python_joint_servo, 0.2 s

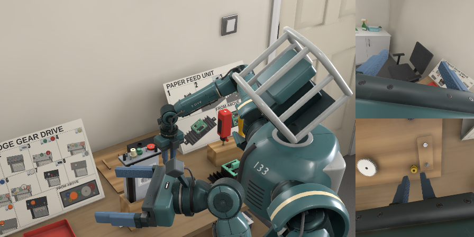R joints 92 98 -119 99 -95 63 61, 296 -549 49, 1 -1 -100, -86 -51 0, 24. L joints 68 59 -9 120 -113 77 29, 474 295 598, 95 -30 -11, -30 -95 7, 110. Torso joints 368. Base. Camera 430 1009 1184, -9 -85 -52, -99 11 0
right.servo_j([1.607, 1.706, -2.076, 1.724, -1.661, 1.100, 1.073])
right.gripper.move(0.024)
left.servo_j([1.193, 1.024, -0.154, 2.093, -1.975, 1.344, 0.507])
left.gripper.move(0.110)
torso.move(0.368)
base.move(0.000, 0.000, 0.000)

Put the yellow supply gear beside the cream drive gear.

right.servo_j([1.586, 1.682, -2.096, 1.689, -1.645, 1.056, 0.989])
